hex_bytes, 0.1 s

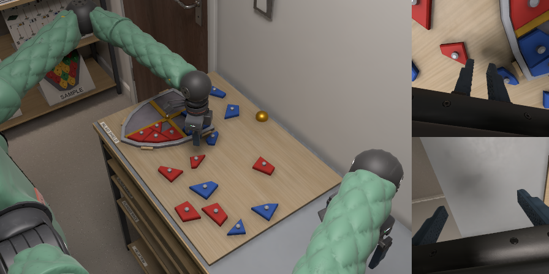R 287 813 521, 0 100 0, -59 0 81, 110. L -37 1010 1022, 0 100 0, 20 0 98, 22. Base. Camera 1084, -1 70 71, 100 1 0

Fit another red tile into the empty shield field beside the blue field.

80080080080080080000076A6D58018007F786BC82800800800
